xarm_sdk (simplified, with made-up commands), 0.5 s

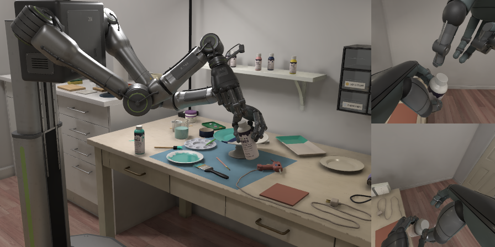R 780 -116 357, 32 15 -93, 27 -96 -7, 70, tips 18 12 148, 28 99 149, 7 100 149, -12 48 78, -26 47 71. L 807 -88 248, 8 -68 -73, -94 19 -28, 40, tips 19 -25 148, 28 -82 149, 7 -84 149, -12 -51 66, -26 -50 60. Camera 946 -1460 682, -25 93 -27, 97 26 0
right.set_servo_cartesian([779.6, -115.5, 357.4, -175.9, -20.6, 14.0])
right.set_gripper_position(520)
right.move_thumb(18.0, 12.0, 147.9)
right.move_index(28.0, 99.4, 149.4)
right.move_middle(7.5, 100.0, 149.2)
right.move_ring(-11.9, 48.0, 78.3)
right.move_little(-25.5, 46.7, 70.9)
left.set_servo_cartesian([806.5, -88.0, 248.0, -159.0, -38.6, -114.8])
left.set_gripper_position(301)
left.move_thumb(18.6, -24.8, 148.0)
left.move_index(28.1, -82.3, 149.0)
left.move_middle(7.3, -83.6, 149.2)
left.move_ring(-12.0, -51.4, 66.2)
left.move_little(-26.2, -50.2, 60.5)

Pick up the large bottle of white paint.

right.set_servo_cartesian([781.1, -128.2, 352.4, -176.1, -20.7, 14.4])
right.move_thumb(18.2, 11.7, 147.9)
right.move_index(28.0, 100.0, 149.4)
right.move_middle(7.4, 99.8, 149.6)
right.move_little(-24.7, 46.2, 71.0)
left.set_servo_cartesian([816.6, -108.0, 248.4, -158.3, -37.8, -115.5])
left.set_gripper_position(192)
left.move_thumb(21.4, -65.7, 133.8)
left.move_index(25.2, -61.3, 143.0)
left.move_middle(6.5, -61.7, 141.0)
left.move_ring(-12.1, -51.7, 65.9)
left.move_little(-25.4, -49.4, 61.1)
